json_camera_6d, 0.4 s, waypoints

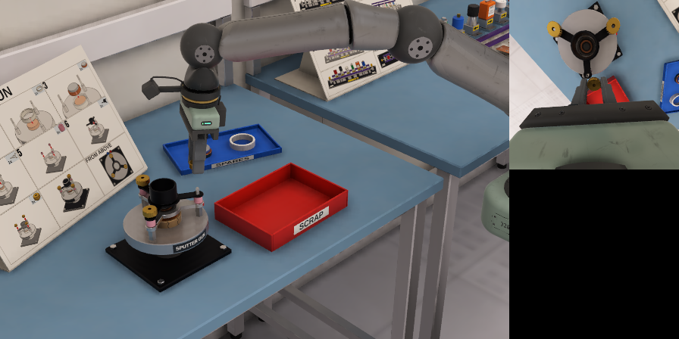R -105 -13 1530, -9 87 49, -27 -49 83, 24. Base. Camera 1810, -2 -86 -51
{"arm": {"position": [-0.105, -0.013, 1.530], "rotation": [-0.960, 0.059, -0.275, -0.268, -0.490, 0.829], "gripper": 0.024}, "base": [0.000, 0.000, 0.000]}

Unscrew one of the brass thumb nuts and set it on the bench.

{"arm": {"position": [-0.109, -0.024, 1.615], "rotation": [-0.960, 0.061, -0.273, -0.267, -0.490, 0.830], "gripper": 0.000}, "base": [0.000, 0.000, 0.000]}
